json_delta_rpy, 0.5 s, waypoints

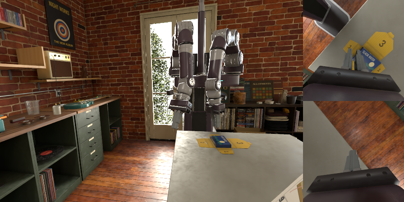R 508 -255 979, 39 -31 -87, -62 -78 0, 0. L 353 -14 933, -6 13 -99, 90 45 1, 13. Base. Camera 1190 -309 1211, -98 -7 -16, -7 100 -4

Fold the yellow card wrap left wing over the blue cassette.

{"right": {"position": {"x": -14.4, "y": 66.9, "z": -15.1}, "rotation": {"roll": 11.0, "pitch": 13.2, "yaw": -5.8}}, "left": {"position": {"x": -15.6, "y": -0.9, "z": -9.0}, "rotation": {"roll": -2.5, "pitch": -0.6, "yaw": 32.2}, "grip": 0.06}}
